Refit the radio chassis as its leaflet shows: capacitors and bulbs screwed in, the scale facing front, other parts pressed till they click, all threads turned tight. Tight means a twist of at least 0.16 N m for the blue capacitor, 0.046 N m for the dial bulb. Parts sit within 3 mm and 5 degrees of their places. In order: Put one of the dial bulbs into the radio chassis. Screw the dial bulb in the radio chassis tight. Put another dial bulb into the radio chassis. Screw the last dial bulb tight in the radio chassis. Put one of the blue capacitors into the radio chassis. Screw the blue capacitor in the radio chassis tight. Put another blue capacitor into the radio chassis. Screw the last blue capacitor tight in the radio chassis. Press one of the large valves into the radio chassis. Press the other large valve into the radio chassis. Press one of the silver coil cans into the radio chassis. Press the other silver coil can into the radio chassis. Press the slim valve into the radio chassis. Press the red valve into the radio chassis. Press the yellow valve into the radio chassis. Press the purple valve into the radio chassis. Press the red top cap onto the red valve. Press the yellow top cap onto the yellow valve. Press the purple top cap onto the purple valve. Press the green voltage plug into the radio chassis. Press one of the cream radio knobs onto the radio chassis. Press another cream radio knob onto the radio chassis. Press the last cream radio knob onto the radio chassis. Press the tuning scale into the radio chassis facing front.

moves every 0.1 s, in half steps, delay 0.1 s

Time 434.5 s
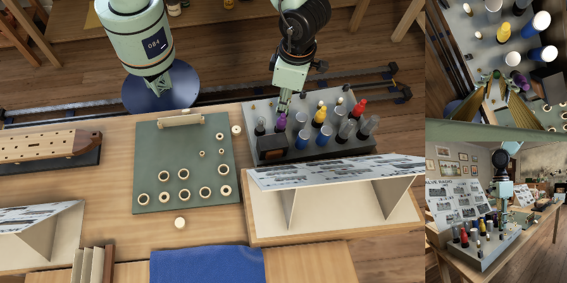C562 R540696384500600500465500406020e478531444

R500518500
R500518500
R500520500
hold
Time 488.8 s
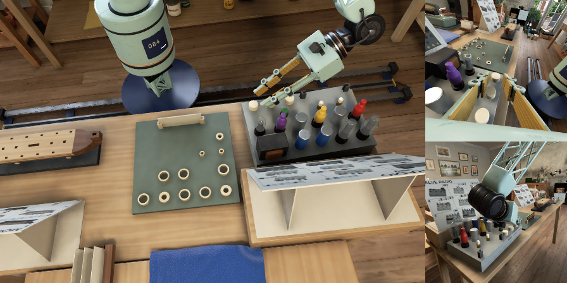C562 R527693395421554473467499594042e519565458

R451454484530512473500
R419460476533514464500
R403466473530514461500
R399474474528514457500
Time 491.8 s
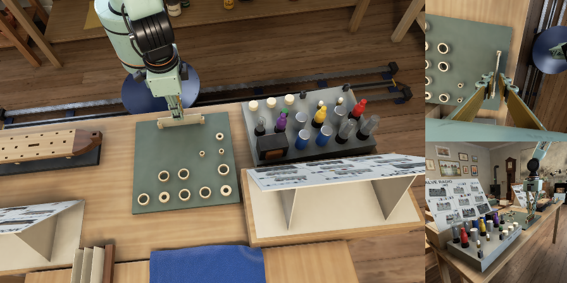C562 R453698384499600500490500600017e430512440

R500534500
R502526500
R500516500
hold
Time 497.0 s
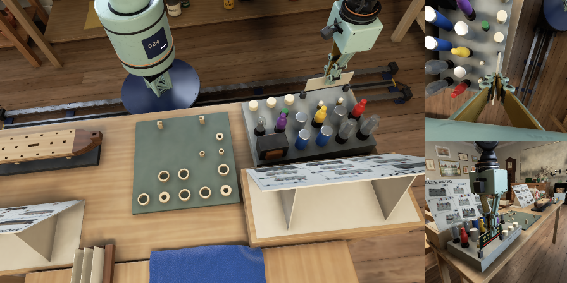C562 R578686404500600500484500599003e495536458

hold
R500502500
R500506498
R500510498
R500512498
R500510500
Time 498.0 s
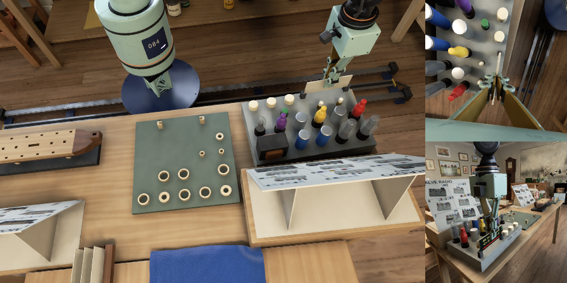C562 R578689403500600500484500599003e497538457

R500510500
R500512500
R500510500
R500510500500502498500
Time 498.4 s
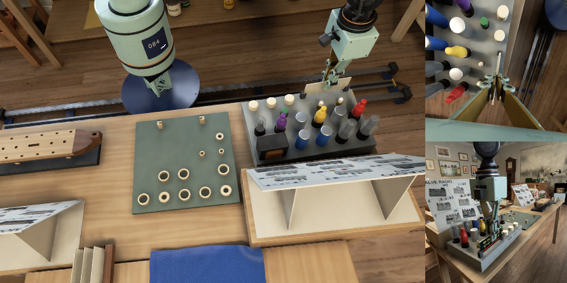C562 R578692403500600500484500599003e497539457

R500508500
hold
hold
hold
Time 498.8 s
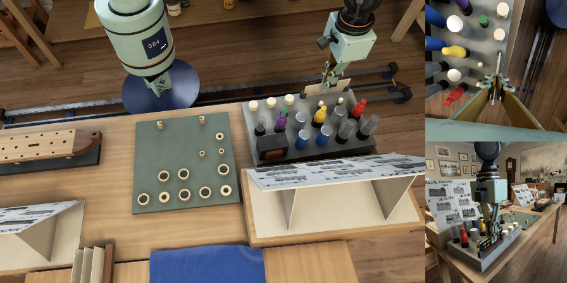C562 R578693403501600500484500599003e498540456

R500502500
R500506500
R500506500
R500504500
hold
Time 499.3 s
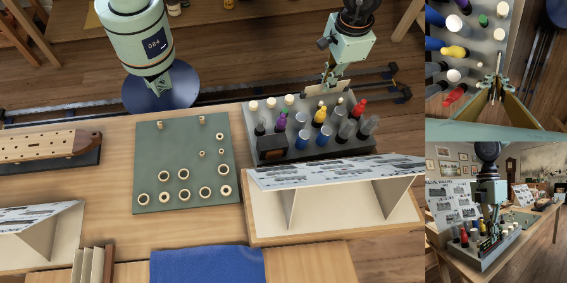C562 R578694403500600500484500599003e498540456

hold
hold
R500502500500500500510
R500502500500500500508
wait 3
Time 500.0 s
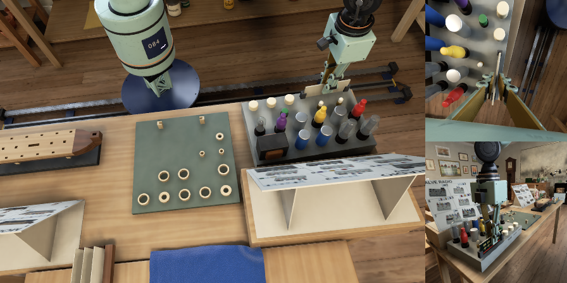C562 R578694403500600500484500599014e498540456

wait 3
R500492500
R500480500
R500460500
R500444500
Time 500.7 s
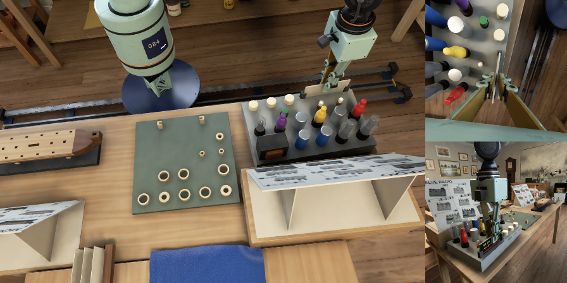C562 R578691403500600500484500599014e497539457

R500432500
R498430502500500502540
R498428512502500502540
R496430525502500502540
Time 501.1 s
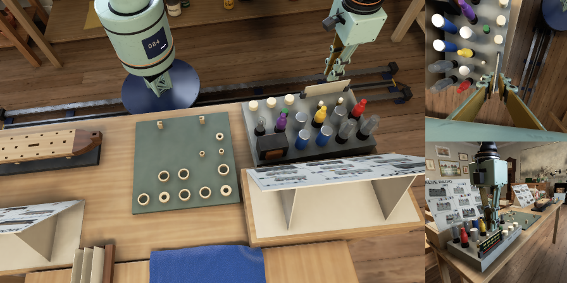C562 R578676404501600500484501599016e493533460

R495428531500500500540
R495428533500500500540
R496438527500500502530
R497454521
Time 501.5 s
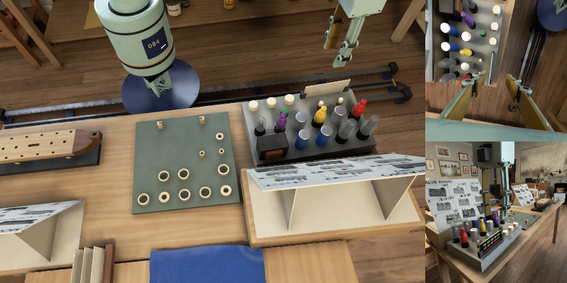C562 R577661410501600499484501599071e486525467

R498470514
R499482508
R501492504
hold
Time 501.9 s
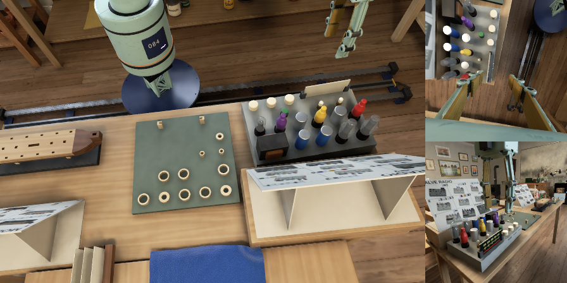C562 R576655413501600499484501599080e484521470

hold
hold
hold
hold
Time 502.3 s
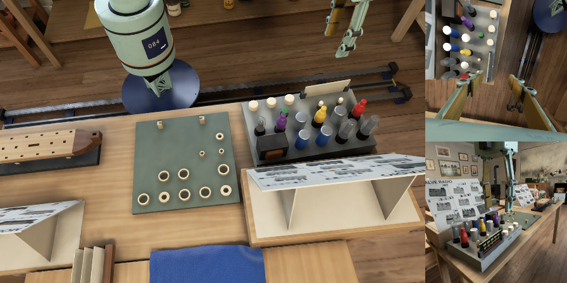C562 R576655413500600500484500599080e484522470

hold
hold
hold
hold
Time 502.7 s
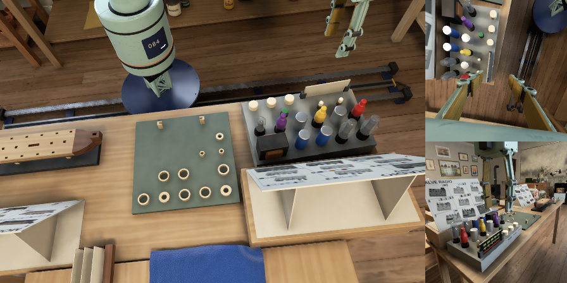C562 R576655413500600500484500599080e484522470

hold
hold
hold
hold
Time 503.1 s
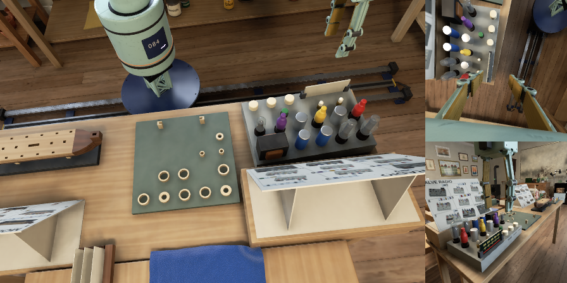C562 R576655413500600500484500599080e484522470

done
